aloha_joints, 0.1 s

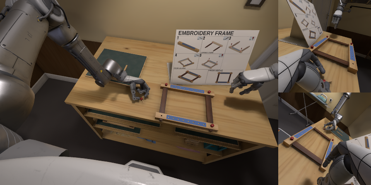R joints 52 73 -59 92 122 -64 -72, 592 -366 108, 0 4 -100, 0 100 4, 17, tips 15 28 134, 17 74 135, 7 47 80, -11 43 71. L joints 88 43 -143 101 57 35 68, 506 88 23, -56 -43 -71, -62 79 0, 13, tips 16 -31 122, 18 -72 124, 6 -47 80, -11 -43 71. Torso joints 745. Base. Head 13 55. Camera 126 15 632, 55 13 -82, 23 -97 0
[1.536, 0.745, -2.497, 1.756, 0.989, 0.619, 1.179, 0.12, 0.016, -0.031, 0.122, 0.018, -0.072, 0.124, 0.006, -0.047, 0.080, -0.011, -0.043, 0.071, 0.912, 1.280, -1.023, 1.614, 2.135, -1.122, -1.260, 0.16, 0.015, 0.028, 0.134, 0.017, 0.074, 0.135, 0.007, 0.047, 0.080, -0.011, 0.043, 0.071, 0.745, 0.000, 0.000, 0.000, 0.229, 0.960]

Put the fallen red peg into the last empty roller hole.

[1.491, 0.761, -2.455, 1.731, 0.940, 0.595, 1.207, 0.12, 0.017, -0.030, 0.122, 0.018, -0.072, 0.124, 0.006, -0.047, 0.080, -0.011, -0.043, 0.071, 0.913, 1.281, -1.023, 1.614, 2.136, -1.123, -1.259, 0.16, 0.015, 0.027, 0.134, 0.017, 0.073, 0.135, 0.007, 0.047, 0.080, -0.011, 0.043, 0.071, 0.744, 0.000, 0.000, 0.000, 0.228, 0.960]
